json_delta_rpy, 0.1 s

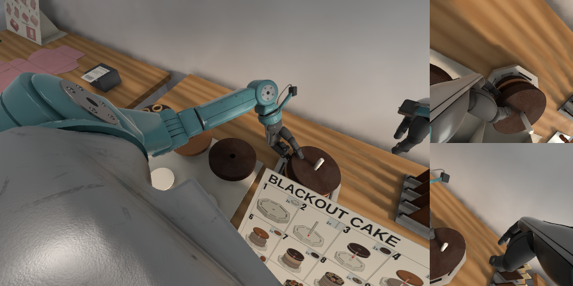R 552 38 1138, 1 0 -100, 94 34 1, 17, tips 15 25 125, 15 70 126, 7 43 75. L 490 188 964, 10 -95 -29, 3 -28 96, 7, tips 16 -37 124, 15 -72 126, 7 -45 63. Base. Head 52 52. Camera 78 59 1485, 38 48 -79, 79 -62 0

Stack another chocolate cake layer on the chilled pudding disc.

{"right": {"grip": 0.18}, "left": {"position": {"x": 0.1, "y": -1.9, "z": 0.4}, "rotation": {"roll": 2.5, "pitch": 0.3, "yaw": 0.0}, "grip": 0.09}}
